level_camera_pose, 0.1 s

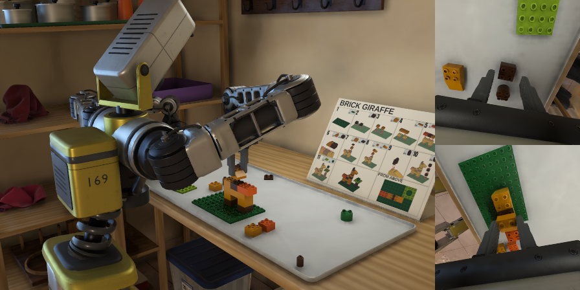R 45 425 1239, 0 100 0, 84 0 54, 30. L -168 491 1515, 0 100 0, -83 0 -56, 45. Base. Camera 549, -1 27 96, 100 3 0
R511606560500600500584500554030 L458623629500600500417500444045 B500500500

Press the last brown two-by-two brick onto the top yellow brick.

R511608560500600500581500559000 L458624629500600500417500444045
